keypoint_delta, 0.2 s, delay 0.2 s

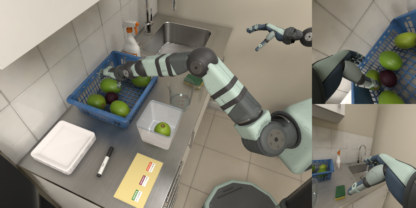R 408 514 828, -78 63 7, -21 -36 91, 81, tips 13 -10 103, 18 89 104, 3 90 105, -11 90 102. L -210 679 753, -24 95 17, 80 30 -52, 73, tips 13 3 104, 18 -82 105, 3 -82 105, -10 -83 102. Camera 842, -1 74 67, 100 1 0

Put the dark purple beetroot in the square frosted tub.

R501500499499500501499499501 L496504503503502496500500506t500500500m500500500r500500500
